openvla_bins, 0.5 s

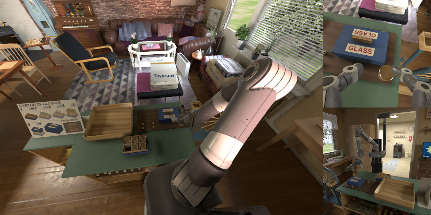R 149 81 960, -16 2 99, 96 -22 16, 61, tips 0 -44 176, 30 124 157, 0 41 178, -30 124 158. Base. Camera 914, 0 -66 -75

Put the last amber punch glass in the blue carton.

155 133 138 132 125 127 104 128 128 128 128 128 128 128 128 128 128 128 128 128 128 128
